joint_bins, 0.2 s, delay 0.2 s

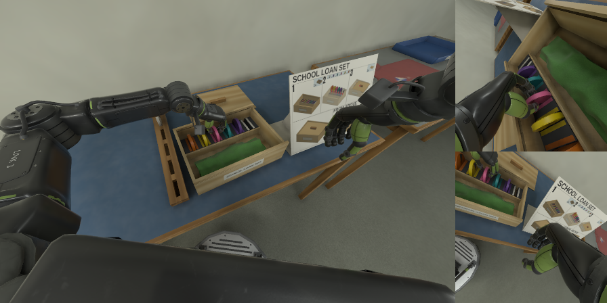R joints 98 68 -69 133 92 -94 53, 344 -232 226, -21 -6 -98, 95 20 -22, 34, tips 15 23 124, 21 71 125, 4 71 125, -13 72 122, -28 74 109. L joints 81 44 -87 105 69 -53 3, 516 105 75, 17 13 -98, -52 85 2, 13, tips 16 -33 124, 24 -62 125, 7 -61 126, -10 -43 56, -22 -42 51. Torso joints 359. Base. Camera 95 7 518, 59 6 -81, 11 -99 0

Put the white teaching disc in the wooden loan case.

128 128 128 128 128 128 128 89 128 128 128 128 128 128 128 128 128 128 128 128 128 128 128 128 128 128 128 128 128 128 54 128 128 128 128 129 128 127 129 128 128 128 129 128 129 130 128 128 128 128
